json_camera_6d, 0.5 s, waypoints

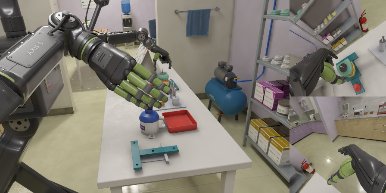R 18 -29 475, 74 45 50, 36 36 -86, 96, tips 15 -12 123, 21 106 124, 4 106 125, -13 107 122, -28 104 102. L 105 -170 1277, 7 91 41, -99 12 -9, 49, tips 15 -3 124, 15 -90 126, 6 -43 73, -10 -41 64, -22 -40 58. Base. Camera 497, -6 -91 -41
{"right": {"position": [0.018, -0.029, 0.475], "rotation": [0.564, -0.819, -0.105, 0.363, 0.360, -0.859], "gripper": 0.096, "thumb": [0.015, -0.012, 0.123], "index": [0.021, 0.106, 0.124], "middle": [0.004, 0.106, 0.125], "ring": [-0.013, 0.107, 0.122], "little": [-0.028, 0.104, 0.102]}, "left": {"position": [0.105, -0.170, 1.277], "rotation": [0.131, 0.399, -0.907, -0.989, 0.117, -0.091], "gripper": 0.049, "thumb": [0.015, -0.003, 0.124], "index": [0.015, -0.090, 0.126], "middle": [0.006, -0.043, 0.073], "ring": [-0.010, -0.041, 0.064], "little": [-0.022, -0.040, 0.058]}, "base": [0.000, 0.000, 0.000]}

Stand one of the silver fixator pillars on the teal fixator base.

{"right": {"position": [0.018, -0.029, 0.475], "rotation": [0.563, -0.820, -0.107, 0.363, 0.361, -0.859], "gripper": 0.096, "thumb": [0.015, -0.012, 0.123], "index": [0.021, 0.106, 0.124], "middle": [0.004, 0.106, 0.125], "ring": [-0.013, 0.107, 0.122], "little": [-0.028, 0.104, 0.102]}, "left": {"position": [0.105, -0.174, 1.275], "rotation": [0.131, 0.400, -0.907, -0.989, 0.113, -0.092], "gripper": 0.048, "thumb": [0.015, -0.003, 0.124], "index": [0.015, -0.090, 0.126], "middle": [0.006, -0.043, 0.074], "ring": [-0.010, -0.040, 0.066], "little": [-0.022, -0.039, 0.059]}, "base": [0.000, 0.000, 0.000]}
